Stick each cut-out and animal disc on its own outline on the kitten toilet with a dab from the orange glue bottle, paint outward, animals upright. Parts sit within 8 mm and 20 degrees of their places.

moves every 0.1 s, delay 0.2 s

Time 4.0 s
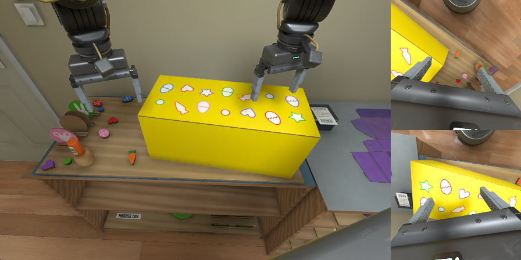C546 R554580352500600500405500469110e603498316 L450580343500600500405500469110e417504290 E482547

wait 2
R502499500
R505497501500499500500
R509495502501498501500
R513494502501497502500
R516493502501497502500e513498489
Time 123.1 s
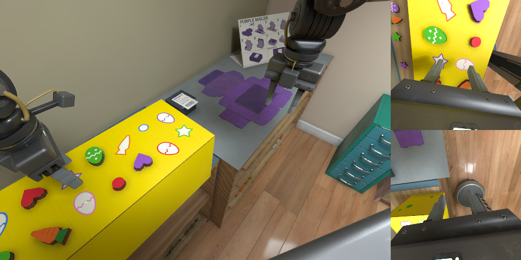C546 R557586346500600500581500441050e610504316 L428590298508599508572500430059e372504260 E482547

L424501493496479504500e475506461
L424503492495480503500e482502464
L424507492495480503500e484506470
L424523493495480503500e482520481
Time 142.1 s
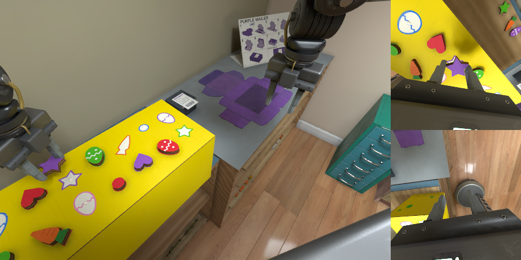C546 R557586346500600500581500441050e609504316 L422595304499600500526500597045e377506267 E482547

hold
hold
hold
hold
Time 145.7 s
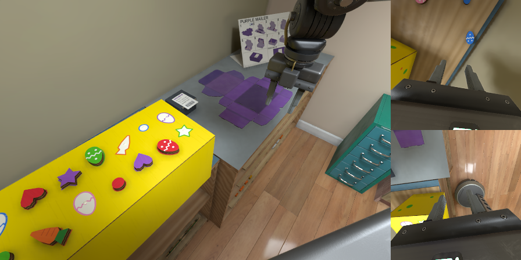C546 R557586346500600500581500441050e609504316 L312614282501600500406501534046e348533234 E482547

L473562439500468501500e488541459
L477559438500469501500e491541460
L481553442500472501500e496535466
L487538458500480501500e498525476
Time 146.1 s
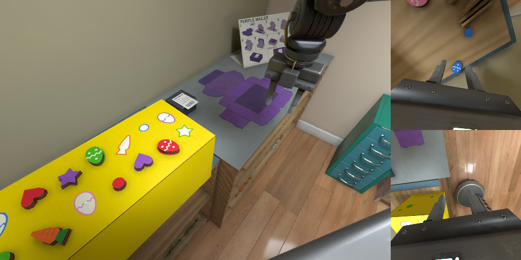C546 R558585346500600500581500441050e610504316 L301640258501600500401500489046e343549219 E482547

L493521476500489501500e499512487
L498509490500495500500
hold
hold
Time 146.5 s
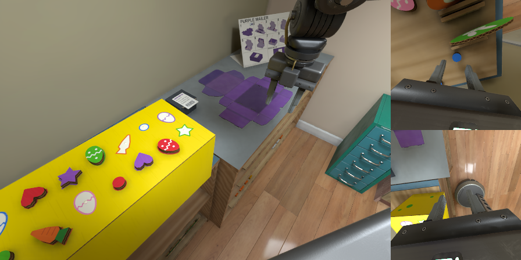C546 R558585346500600500581500441050e610504316 L297651246500600500405500469046e343556213 E482547

hold
hold
L499503500
L498507500500499500500
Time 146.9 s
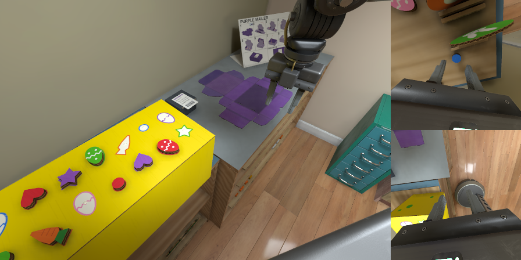C546 R558585346500600500581500441050e610504316 L297651246500600500405500469046e343556213 E482547

L498516500
L499524500500499500500
L499529500
L499528500
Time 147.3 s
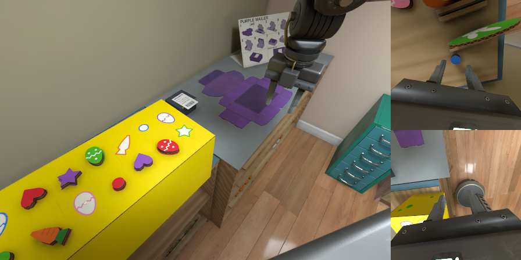C546 R557585346500600500581500441050e609504316 L296657246500600500405500468046e343559216 E482547

L500520500
L501511500
hold
L500501500
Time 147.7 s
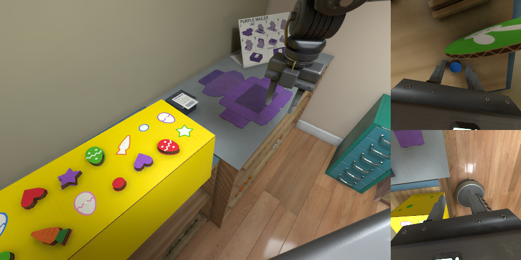C546 R558585346500600500581500441050e610504316 L296666246501600500405500467046e344564219 E482547

hold
L500500500500500500478
hold
hold
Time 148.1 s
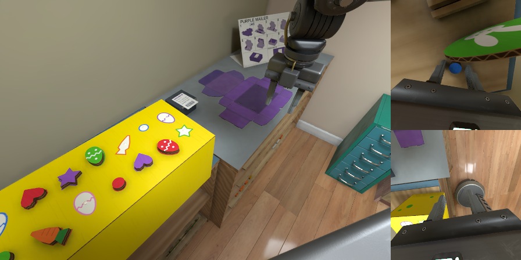C546 R558585346500600500581500441050e610504316 L296666246500600500405500467046e343565219 E482547

hold
hold
hold
L500500500500500501496
hold
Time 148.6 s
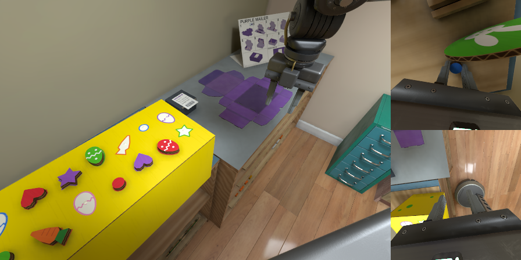C546 R557585346500600500581500441050e610504316 L296666246500600500405500467027e343565219 E482547

hold
L500495500
L501489501
L505474504500502499500
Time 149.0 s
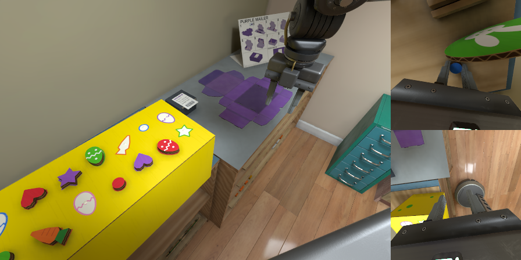C546 R558585346500600500581500441050e610504316 L296666246499600500405499467027e343564218 E482547

L513460508499505499500
L528449518498511499500
L541446527497517499500
L550452534496521499500e501476498
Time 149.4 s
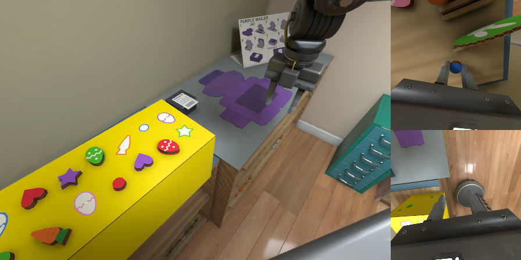C546 R558585346501600500581499441050e610504316 L302651249500600499403500474027e343556212 E482547

L554463537495523499500
L556478538495524499500
L555490538495523499500e502487531
L552494535495522500500e504486537
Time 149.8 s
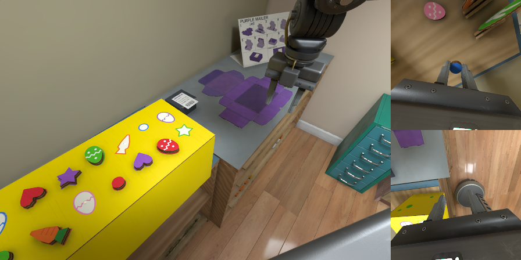C546 R557585346500600500581500441050e609503316 L322635264499600494400499505027e343548214 E482547

L547488532496520500500e506480536
L539474526498517500500e507475527
L532459520499515499500e509465519
L538446523500520499500e513454519
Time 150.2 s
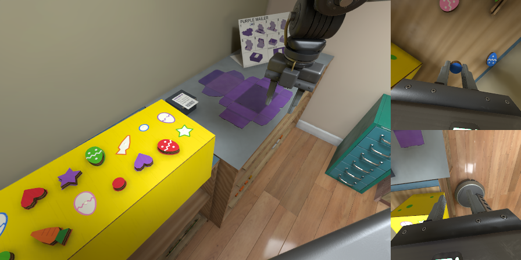C546 R558586346501600500581499441050e610504315 L341630276496599489405499533027e345541227 E482547

L548440529501526499500e520446525
L557439535501531499500e527443530
L563443538501533498500e534443533
L564458539501534498500e536454536
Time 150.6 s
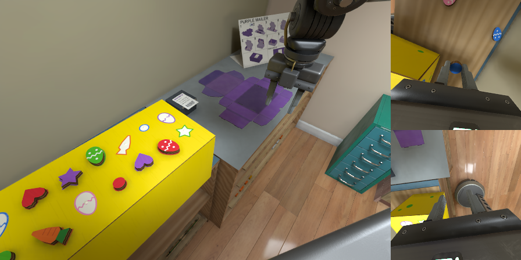C546 R558586346501600500581499441050e610504316 L359607288493599492422499563027e352521237 E482547

L564474539501535498500e534468538
L564489539501535498500e533482542
L563497539501535497500e533489543
L564501539500535497500e534496544
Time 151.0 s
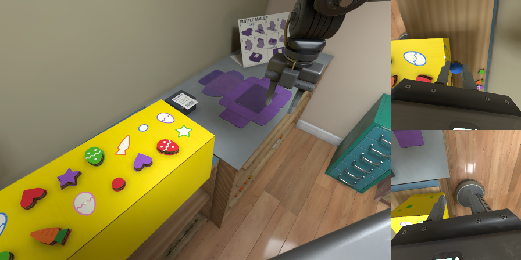C546 R557586346500600500581500441050e609504316 L385594303491600497460499592027e366506252 E482547

L566501540500535497500
L565501539500534497500
L565500538500534497500
L564500538500534497500
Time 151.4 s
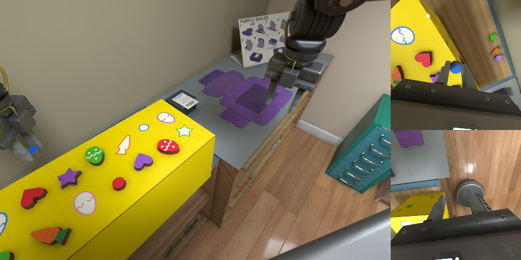C546 R557585346501600500581500441050e609504315 L411594319494600500508501600027e382504270 E482547

L564500538500535498500e554499535
L564500537500535498500e558499531
L563500537500534498500e561502528
L561500536499532498500e562506524
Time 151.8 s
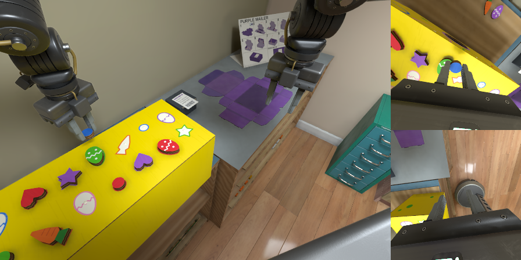C546 R558585346501600500581500441050e610504316 L437594334497600501554501584027e404504285 E482547

L556500533499530498500e561508520
L539504523500522499500
L522507513501513499500
L508506505501505499500
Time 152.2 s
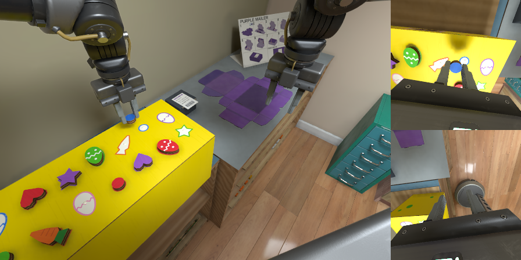C546 R557586346500600500581500441050e609504315 L459595346499600500583501555027e427507293 E482547

hold
L499500500500500500500
hold
L500499500
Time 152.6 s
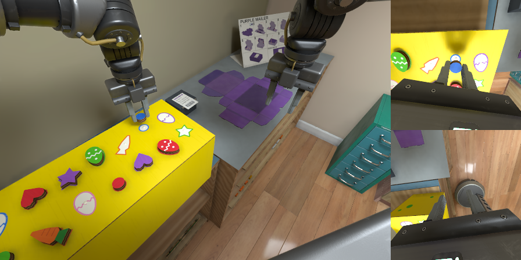C546 R558585346501600500581500441050e610504316 L462596348500600500586499551027e430508294 E482547

L500501500
L500505499
L500513498
L500522499
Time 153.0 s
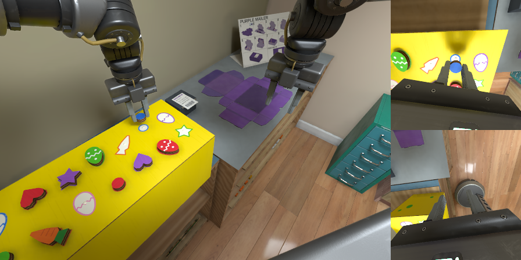C546 R557586346500600500581500441050e609504316 L461597348500600500586500551027e430509294 E482547

L500524500
L500518500
L500509500
L500503500
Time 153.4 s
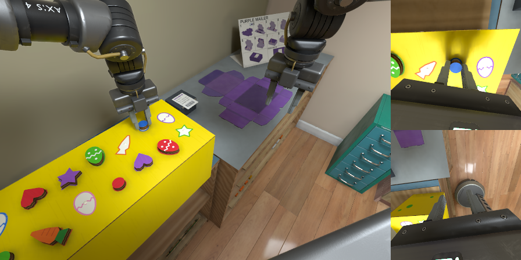C546 R557586346500600500581500441050e609504315 L462605348500600500586500551027e429514296 E482547

L500502499500500500510
L500502500500500500509
hold
L500502500
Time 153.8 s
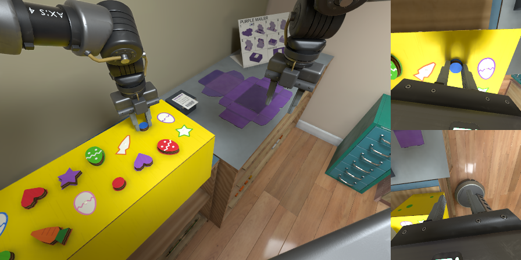C546 R557586346500600500581500441050e609504316 L462606348500600500586500551028e429514297 E482547

hold
hold
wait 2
L500496500
L499491498
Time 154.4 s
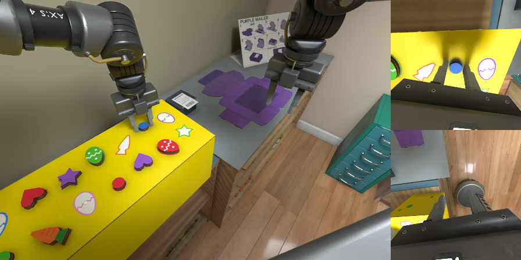C546 R557585346500600500581500441050e609504316 L462606348500600500586500551036e429514297 E482547

L498483491
L497477484
L497479484
L497486489
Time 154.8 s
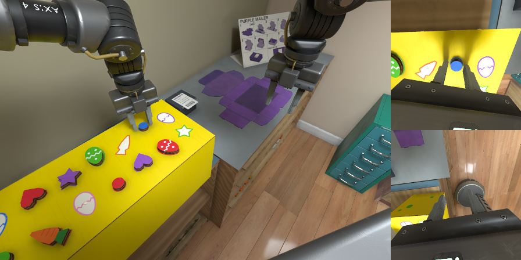C546 R557586346500600500581500441050e609504315 L461602345500600500586500551036e426510294 E482547

L499494494
hold
hold
hold
